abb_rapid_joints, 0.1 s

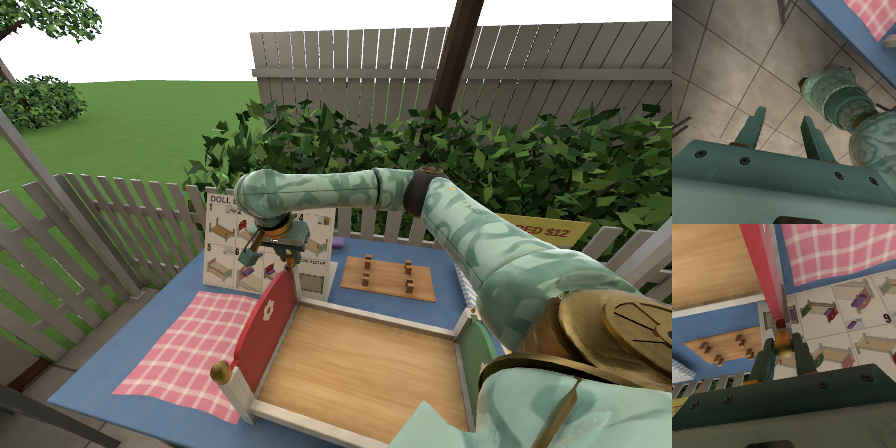R joints 93 39 -85 103 116 -125 -23, 512 -217 1021, 18 -23 -96, 77 63 -1, 25. L joints 76 75 -47 131 160 -145 86, 338 333 1103, -1 1 -100, -48 -88 0, 50. Torso joints 340. Base. Head -39 35. Camera 134 -55 1394, 64 -51 -57, -62 -78 0
T_ROB_R: MoveAbsJ [93.0,39.0,-85.0,103.4,116.1,-125.3,-23.1], vmax, fine, tool0;
T_ROB_R: g_MoveTo 24.6;
T_ROB_L: MoveAbsJ [76.5,74.7,-47.1,130.5,159.8,-145.5,85.8], vmax, fine, tool0;
T_ROB_L: g_MoveTo 50.1;
Set_torso [339.7];
Set_base [0.0,0.0,0.0];
Set_head [-38.6,34.8];

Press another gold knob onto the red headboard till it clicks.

T_ROB_R: MoveAbsJ [92.4,38.9,-84.9,103.1,115.3,-124.9,-23.5], vmax, fine, tool0;
T_ROB_R: g_MoveTo 0.5;
T_ROB_L: MoveAbsJ [76.5,74.6,-47.1,130.4,159.8,-145.5,85.8], vmax, fine, tool0;
